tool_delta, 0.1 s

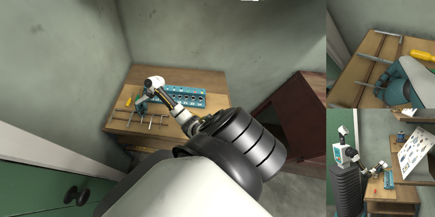R -127 629 380, 6 82 -56, -98 17 14, 0, tips 15 39 124, 17 55 126, 6 43 71, -10 40 64, -21 39 57. Base. Head -43 55. Camera 658, 0 82 57, 100 0 0

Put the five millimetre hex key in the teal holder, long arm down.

R500500500t500505499i500495499m500500497r500500498l501500497 B500500500 E500499
